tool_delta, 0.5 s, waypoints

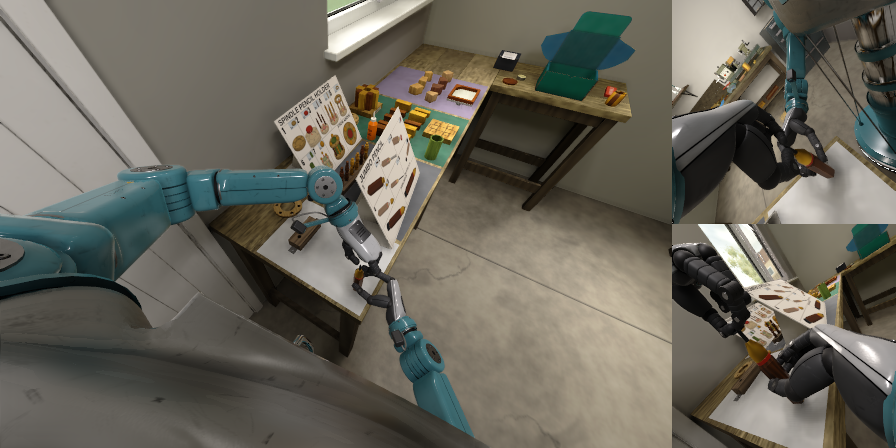R 63 597 264, -84 20 50, 50 -5 86, 17, tips 15 29 124, 23 61 125, 6 61 125. L 62 517 263, 8 100 -2, -76 8 64, 3, tips 18 -32 106, 20 -55 108, 6 -45 63. Base. Head 25 53. Camera 668, 0 80 60, 100 0 0

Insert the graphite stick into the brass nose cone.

R500500500500500500486t502521493i499488496m499491496 L499497469500500500509t499504500i499490500m500501510 B500500500 E499500
